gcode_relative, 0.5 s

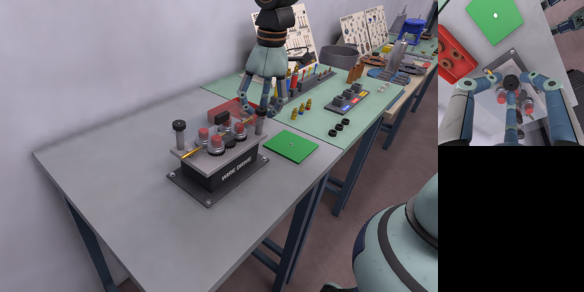R 382 -10 164, 0 0 -100, -43 90 0, 36, tips 0 -26 147, 22 13 147, -22 13 146. Base. Camera 68 484 467, 54 -60 -59, -73 -68 3

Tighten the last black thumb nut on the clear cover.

G91 G1 X0.0 Y0.0 Z0.0 A-0.3 B-0.2 C45.6 S36.1
